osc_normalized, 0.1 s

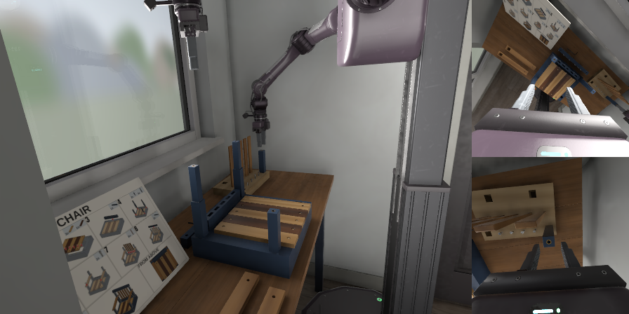R 476 -442 194, -1 1 -100, -20 -98 0, 43. L 503 237 578, 0 -1 -100, 43 -90 0, 63. Base. Camera 190 931 546, 29 -91 -29, -96 -28 -7

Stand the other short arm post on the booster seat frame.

[0.000, 0.000, 0.000, 0.000, 0.000, 0.000, 0.22, 0.000, 0.000, 0.000, 0.000, 0.000, 0.000, -0.15, 0.000, 0.000, 0.000]
